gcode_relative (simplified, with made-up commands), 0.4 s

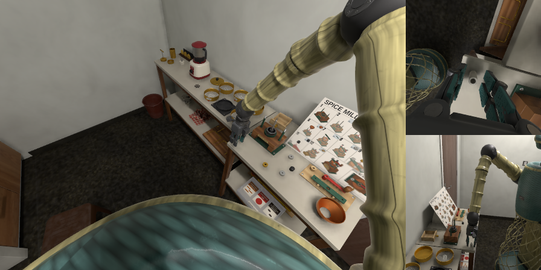R 693 97 38, 1 0 -100, 88 -48 0, 39. Camera 120 33 730, 58 28 -77, 44 -90 0

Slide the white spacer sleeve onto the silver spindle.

G91 G1 X0.4 Y-0.3 Z0.1 A0.1 B0.2 C0.0 S1.4
